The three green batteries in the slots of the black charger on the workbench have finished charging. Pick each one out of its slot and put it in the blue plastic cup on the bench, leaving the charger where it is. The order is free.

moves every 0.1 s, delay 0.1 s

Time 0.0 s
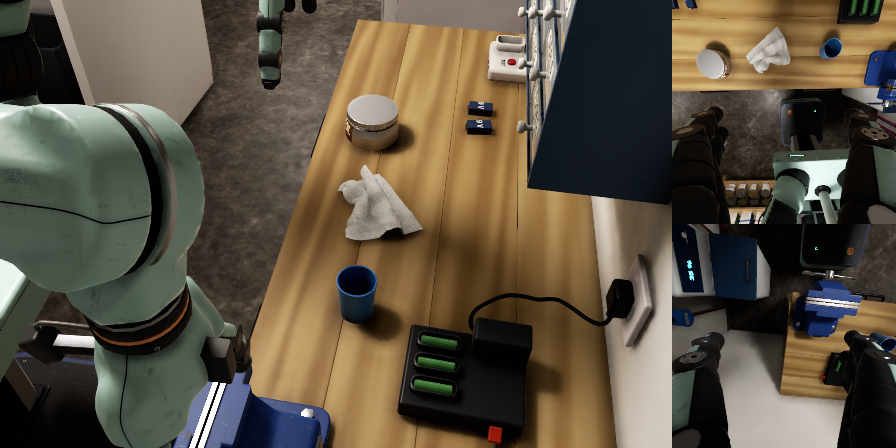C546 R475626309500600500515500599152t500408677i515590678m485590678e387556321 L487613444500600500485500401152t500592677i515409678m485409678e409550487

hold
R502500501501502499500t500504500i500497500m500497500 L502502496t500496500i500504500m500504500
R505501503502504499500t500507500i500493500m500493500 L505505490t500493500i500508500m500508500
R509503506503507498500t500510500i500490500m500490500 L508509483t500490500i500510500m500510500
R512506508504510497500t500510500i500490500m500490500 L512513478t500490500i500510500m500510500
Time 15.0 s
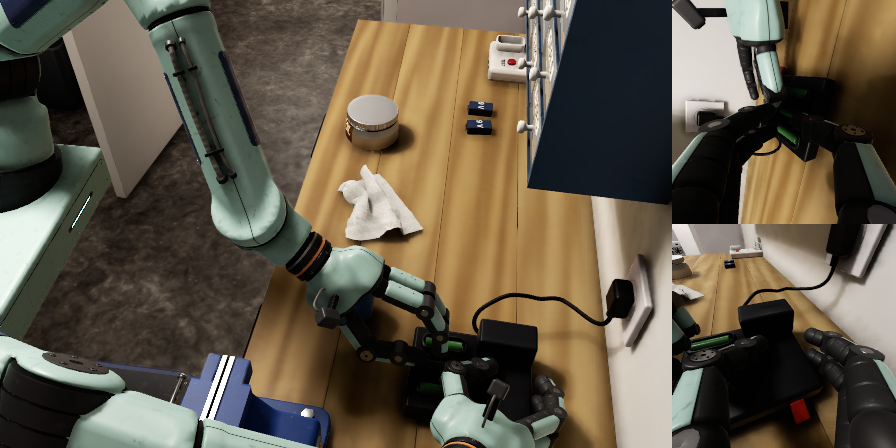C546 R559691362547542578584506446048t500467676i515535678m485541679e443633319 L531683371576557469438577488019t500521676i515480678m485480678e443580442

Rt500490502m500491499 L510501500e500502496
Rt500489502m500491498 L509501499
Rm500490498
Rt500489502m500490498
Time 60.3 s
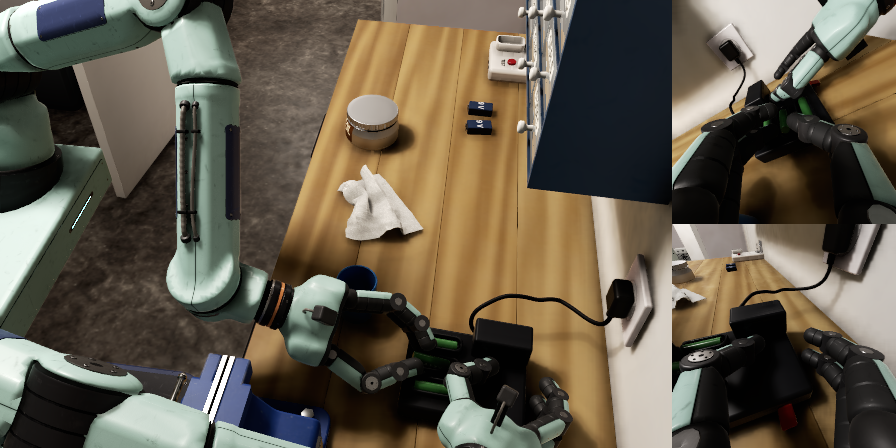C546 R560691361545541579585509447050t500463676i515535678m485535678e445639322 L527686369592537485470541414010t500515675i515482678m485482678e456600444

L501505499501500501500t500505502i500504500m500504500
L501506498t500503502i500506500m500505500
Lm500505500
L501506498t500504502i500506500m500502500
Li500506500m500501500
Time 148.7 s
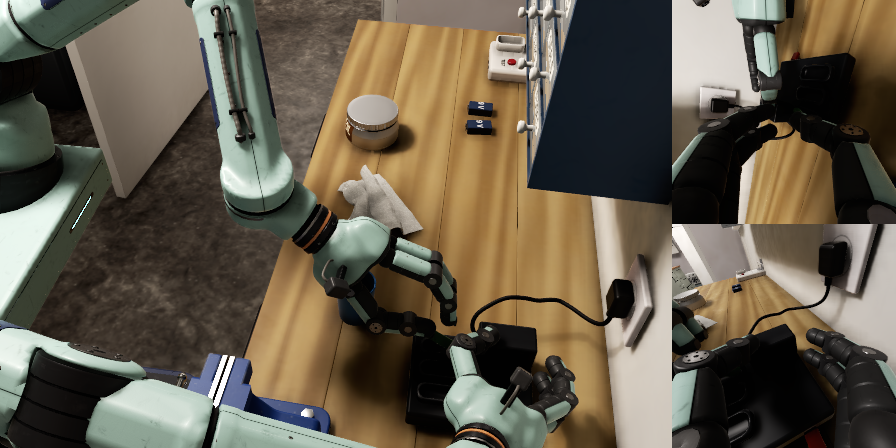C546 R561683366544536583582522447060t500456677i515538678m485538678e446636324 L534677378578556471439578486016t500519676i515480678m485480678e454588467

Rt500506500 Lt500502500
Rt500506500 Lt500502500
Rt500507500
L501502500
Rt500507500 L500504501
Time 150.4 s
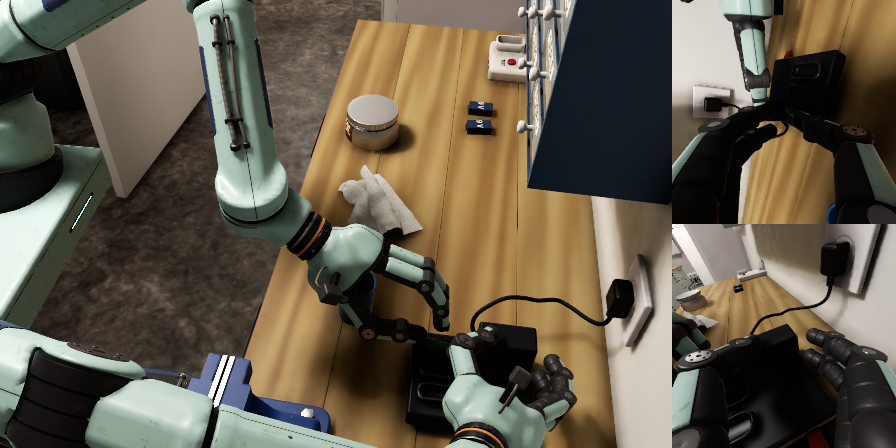C546 R560683366543535583582522448057t500459677i515538678m485538678e446636324 L532681378578556471439578486020t500522676i515480678m485480678e455590467

L496500501
L495497501
L495496500499499500500t500499500i500502500m500502500
L498496500497497500500t500498500
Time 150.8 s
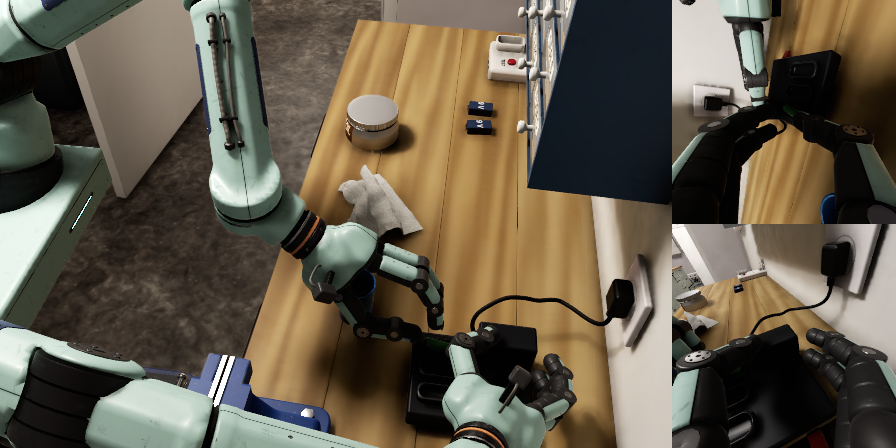C546 R560683366543535583582522448056t500459677i515538678m485538678e446636324 L530680379578556471439578486020t500522676i515480678m485480678e455589467

Rt500510499 L501498499494494501500t500501500i500501500m500500501
L503499498490491501500t500501500m500500501
L504499497488489500500t500495499i500504499m500504499
L505500497487488500500t500498500i500501500m500501499
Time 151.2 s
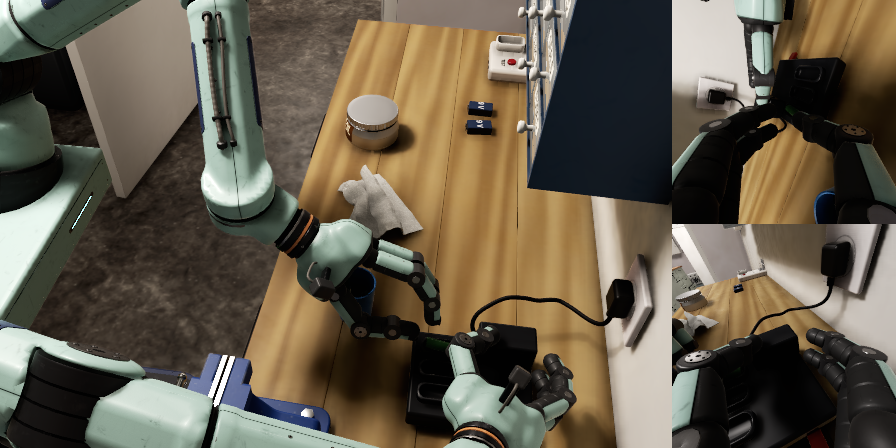C546 R560683366543535583582522448056t500460677i515538678m485538678e446636324 L529678378580554473440576474019t500522676i515481678m485480679e455589467

L505502497487488500500i500502500m500503499e504509492
L505504497487489500500t500501501i500499500m500499500e505510492
Rt500511498 L504505497486489500500i500499500
L504506497486489499500
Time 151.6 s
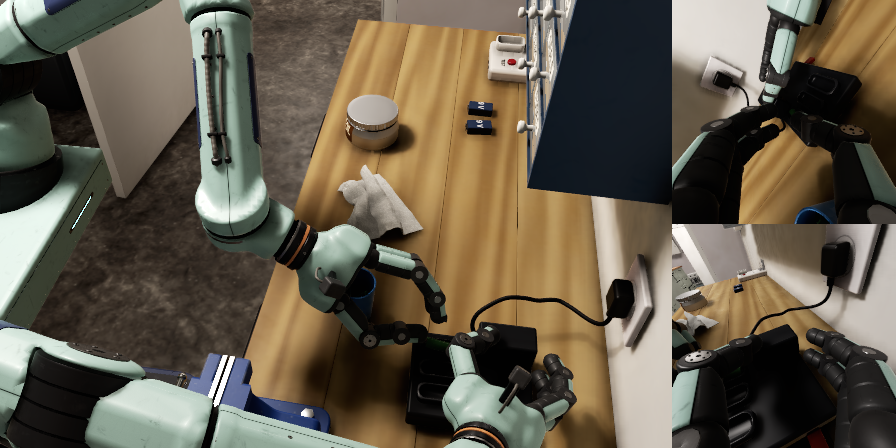C546 R560683366543535583582522448056t500460677i515538678m485538678e446636324 L531678377584549477447569450014t500520676i515483678m485483678e457593464

L504506498486489499500
L503505497486490499500
L503506498486490499500e501507488
L503507498486490499500e495497479
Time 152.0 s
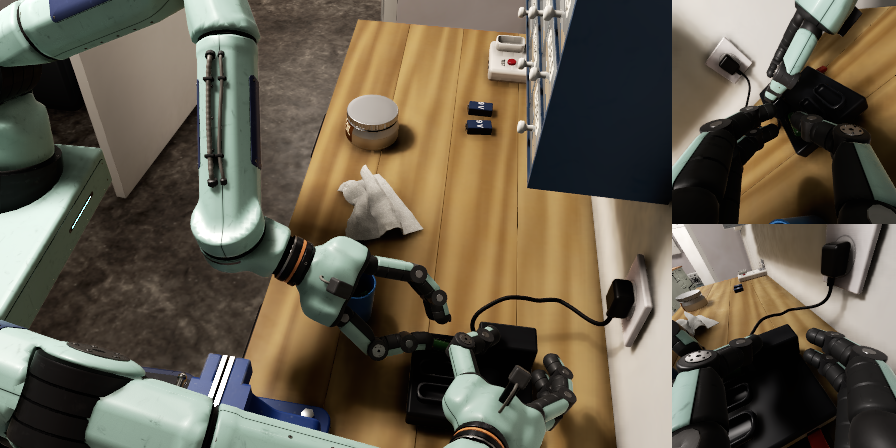C546 R560683366543535583582522448056t500460677i515538678m485538678e446636324 L532680377588544481456558431015t500520677i515482678m485482678e460599462

L502506498487491499500e492492476
L502504499489493499500e494495482
L502504500493495499500e496498489
L501503500497498500500
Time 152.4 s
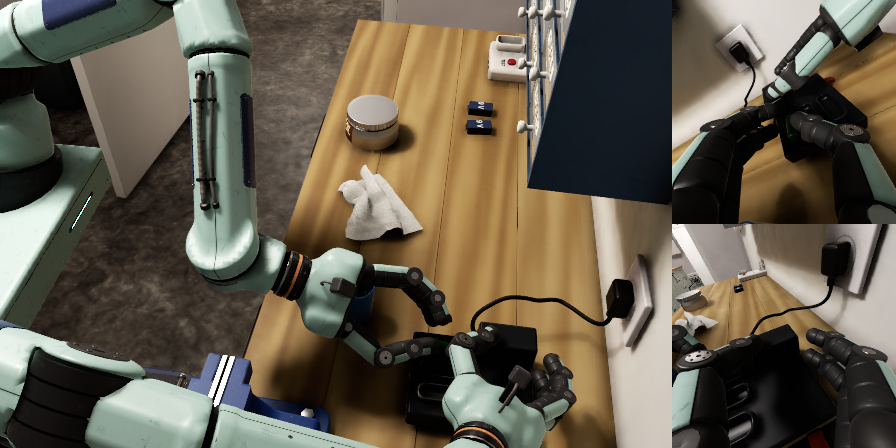C546 R560683366543535583582522448056t500460676i515538678m485538678e446636324 L532682376591538485468542415015t500520677i515482678m485482678e458598454

L501502499
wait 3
Rt500510499
hold
L502502501
hold
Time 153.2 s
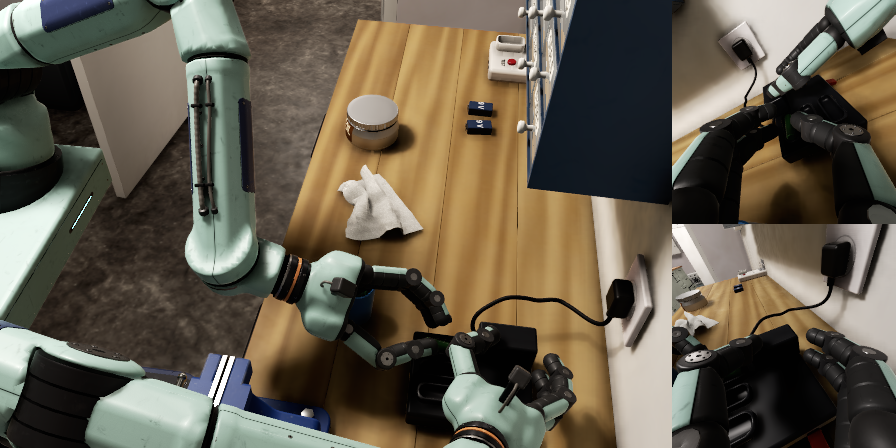C546 R560683366543535583582522448056t500460677i515538678m485538678e446636324 L532682376591538485470540413015t500520677i515482678m485482678e457598452

hold
hold
L501500500504503500500t500502500i500498500m500498500
L500499501509506501500
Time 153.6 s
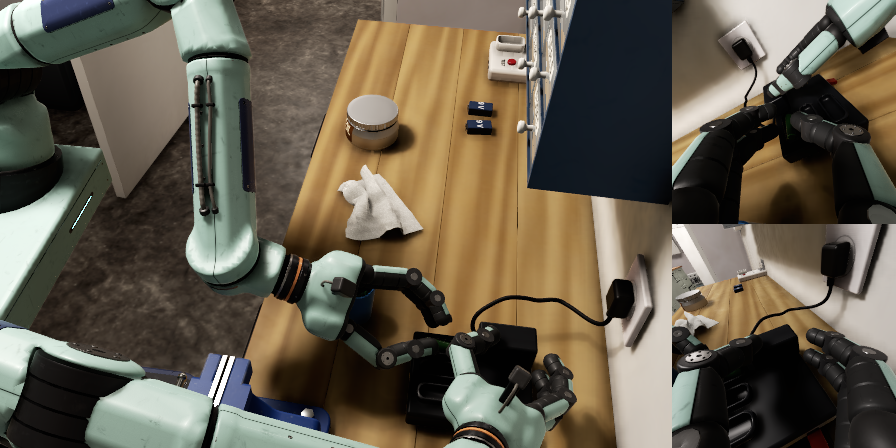C546 R560683366543535583582522448056t500460677i515538678m485538678e446636324 L532682376591538485470540413015t500520677i515482678m485482678e457598453

L500497502513508501500i500498500m500498500
Rt500511498 L500496501515510501500
L500497501516511502500
L500497502516511502500
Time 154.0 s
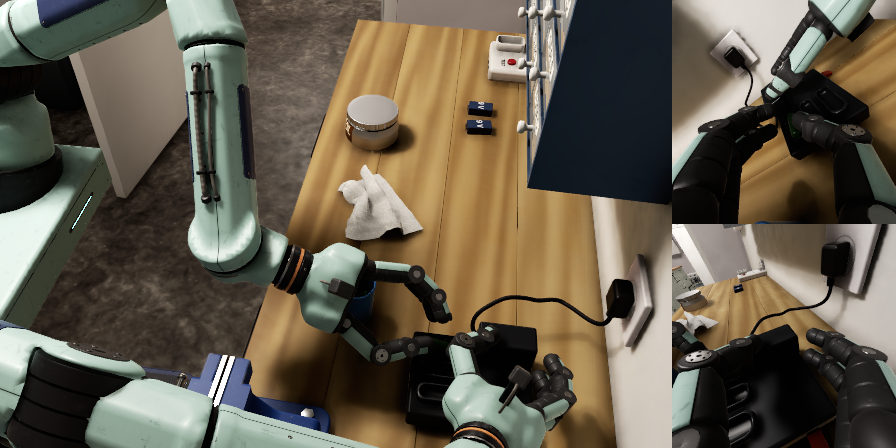C546 R560683366543535583582522448056t500460677i515538678m485538678e446636324 L532681377589542482460553425019t500522677i515480678m485480678e456594454

L499497503515511501500
L499497503515511501500
L499498502515512501500
L499498503514512501500
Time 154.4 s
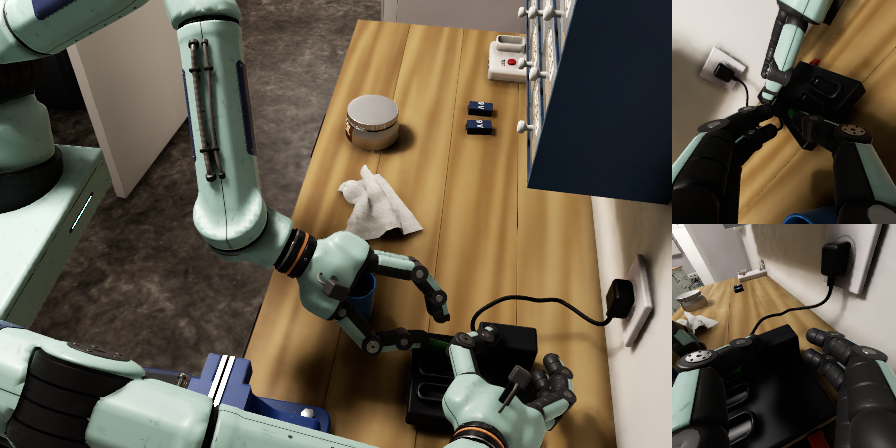C546 R560683366543535583582522448056t500460677i515538678m485538678e446636324 L531680378585548478449567447020t500522677i515480678m485480678e453588457

L498501503514512501500
L499502503514512500500
L500504502513512500500
L502504501510510500500
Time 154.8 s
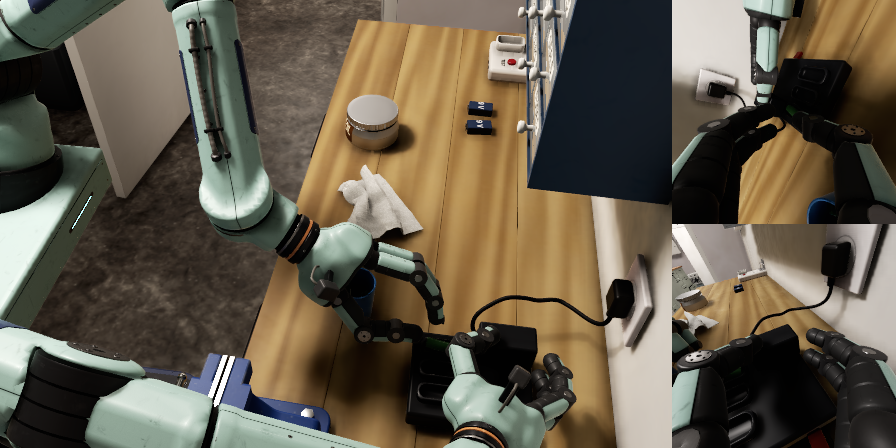C546 R560683366543535583582522448056t500460677i515538678m485538678e446636324 L530679379581553474441576472020t500522677i515480678m485480678e450584459

R503513499 L504505500506506500500
R503514499 L507506499
R503515499 L508506499
R502515499t500510498 L509504499
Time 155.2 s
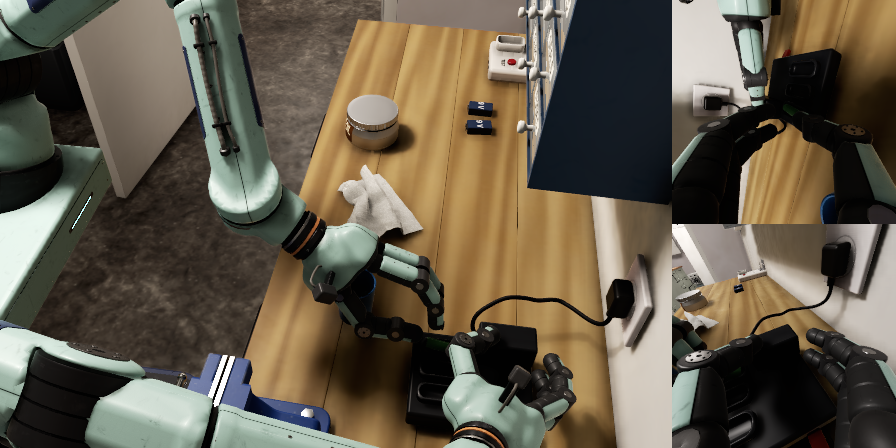C546 R560683366543535583582522448056t500460677i515538678m485538678e446636324 L530681379578556471439578486020t500522677i515480678m485480678e450584460

R501515499 L508502499
R501515499 L506501499
Rt500509499 L506500499
Rt500508499 L505499499
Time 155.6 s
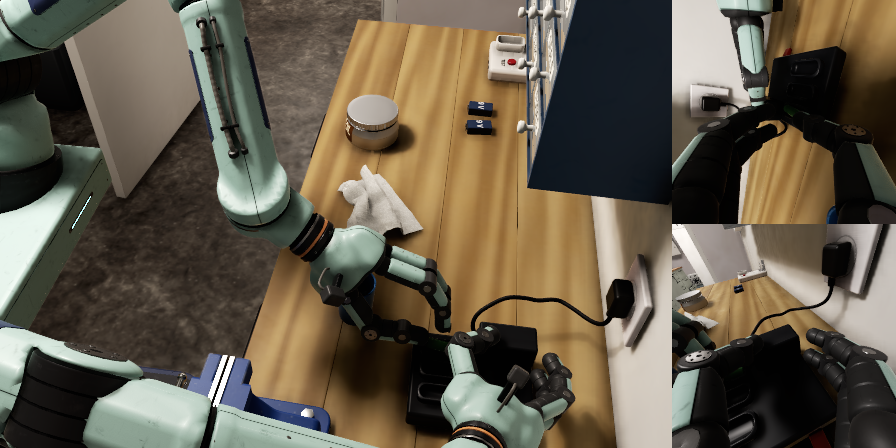C546 R560683366544535583582522448054t500462676i515538678m485538678e446636324 L532682379578556471439578486020t500523677i515480678m485480678e451585459

L505498499
Rt500507499 L504497499
Rt500507500 L503496499t500497499
Rt500506500 L503496500t500496499e497496498
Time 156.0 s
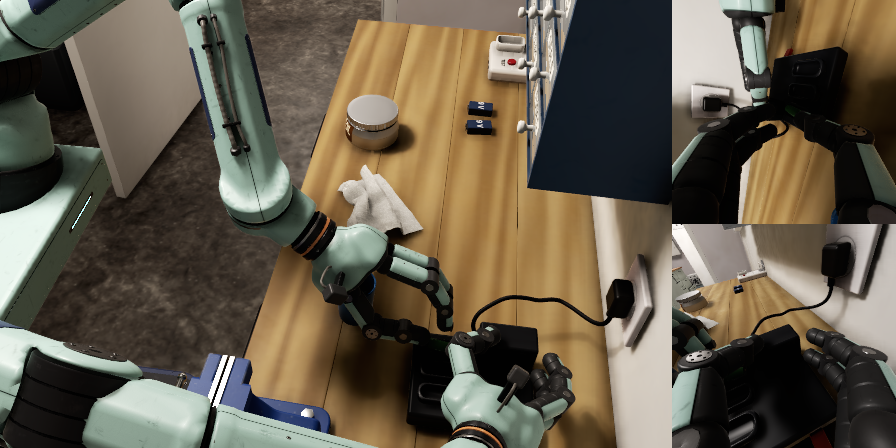C546 R560683366544535583582522447054t500462676i515538678m485538678e445636323 L533681378578556471439578486022t500525677i515480678m485480678e451584459

R502515499 L503496500t500495499
R503514499 L503496500t500497499
Rt500506499 L501498501t500501500
L501499501t500501500
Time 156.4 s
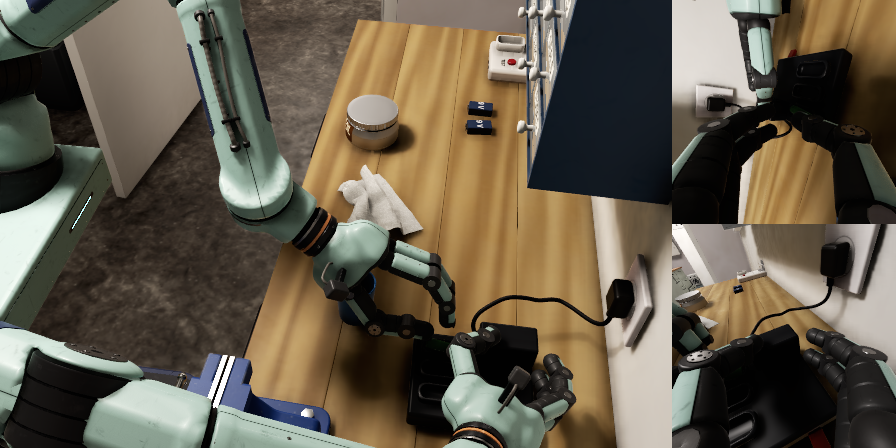C546 R560683366544535583582522447055t500461677i515538678m485538678e446636324 L534679379578556472439578486018t500521676i515480678m485480678e450583459

R502513499
hold
hold
R502514499 L498502498
L494505498
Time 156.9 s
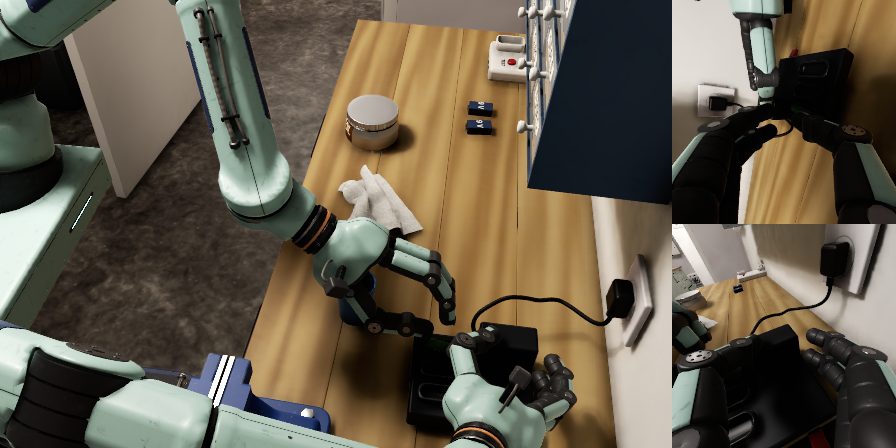C546 R560683366544535583582522447056t500460677i515538678m485538678e446636324 L533678379578556472439578486019t500521676i515480678m485480678e449582460

R502515499 L494508498
R502516499 L498509498
R501517500 L501508499
L503506499
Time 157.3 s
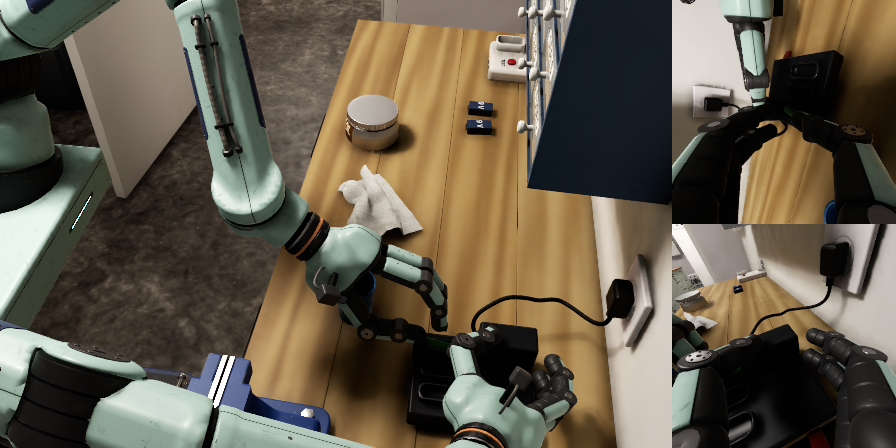C546 R560683366544535583582523447056t500460677i515538678m485538678e446637324 L531681378578556472439578486019t500521676i515480678m485480678e450583459

L505504499
R500518500 L507502499
R499518500t500506499 L507502499
R499518500 L508501499t500501500
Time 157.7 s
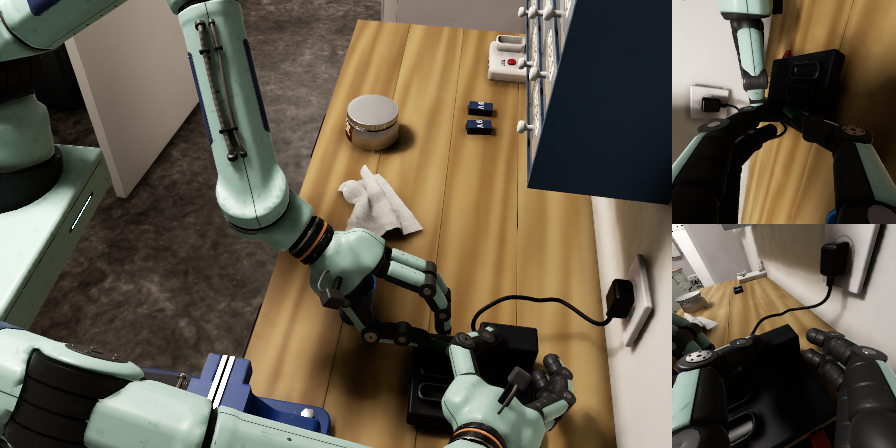C546 R560683366544534583582523447055t500461676i515538678m485538678e446636324 L532682378578556471439578486019t500522676i515480678m485480678e451585458

R499518499 L509501499
R499518499t500503500 L510501499t500500501
L510502499
Rt500501500 Lt500498501
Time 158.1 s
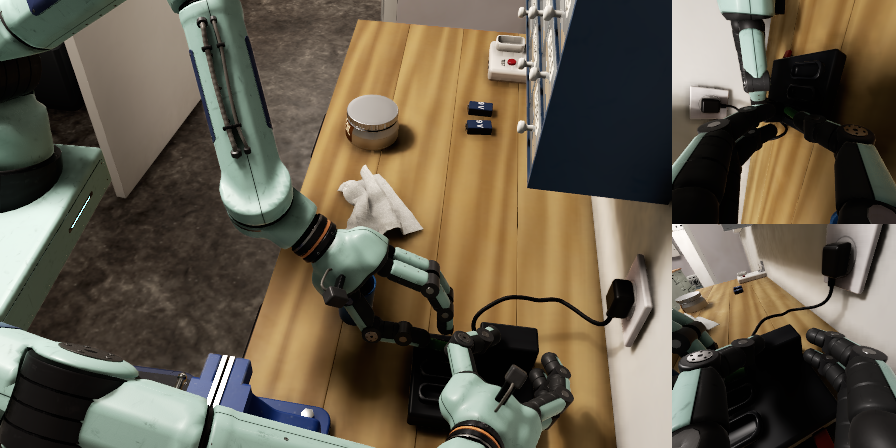C546 R559683367544534583582522447052t500464676i515538678m485538678e445635323 L533681378577557471438577486021t500524676i515480678m485480678e451585458

hold
Rt500499501 Lt500497500
Rt500498501
L510502499t500497500
Rt500497501 L510501499t500496500
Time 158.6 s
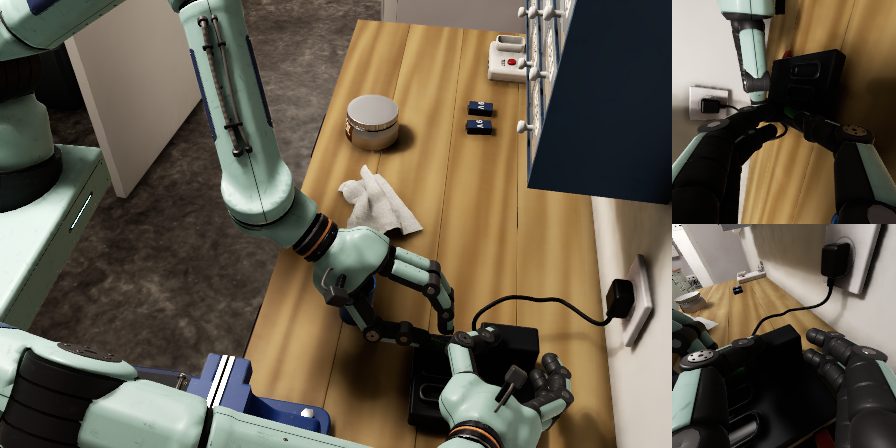C546 R560683366545534583582522447052t500463676i515538678m485538678e445635322 L533681378577557471438577486021t500524677i515480678m485480678e451585459

R498519499 L510500499
Rt500496501 L510499500
Rt500495501 L510498500t500494499
Rt500494501
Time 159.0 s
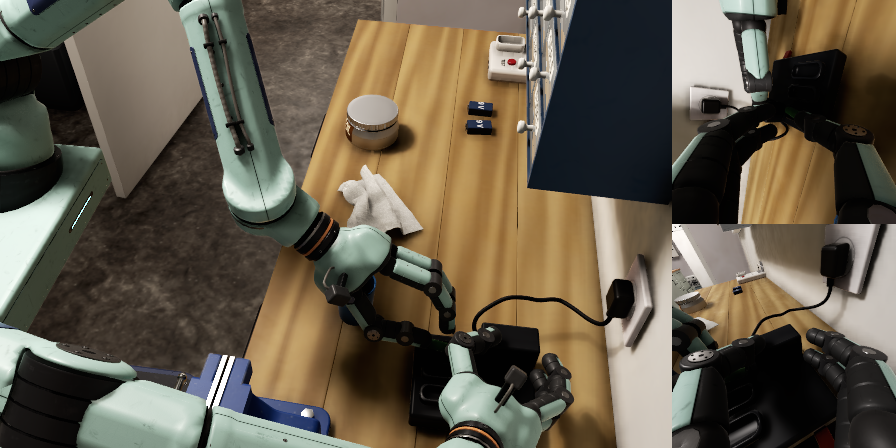C546 R560683366545534583581522446052t500464676i515538678m485538678e445634322 L534681377577557471437577486023t500526678i515480678m485480678e450584459

Rt500493501 Lt500492498
L509500501t500491497
Rt500493501 Lt500490497
Rt500492501
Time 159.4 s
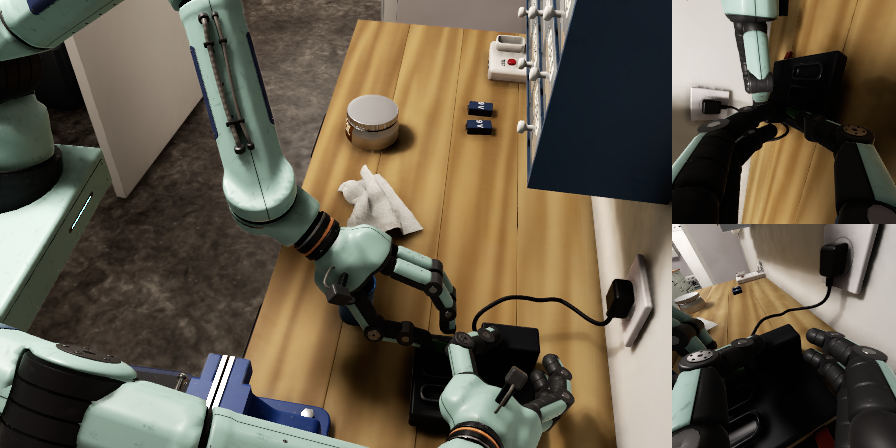C546 R560683366545534582581523446053t500463676i515538678m485538678e445634322 L534680377577557471437577486023t500525677i515480678m485480678e450584459

L509500501t500490497
Rt500492501
Rt500492501
Rt500492501 Lt500492498
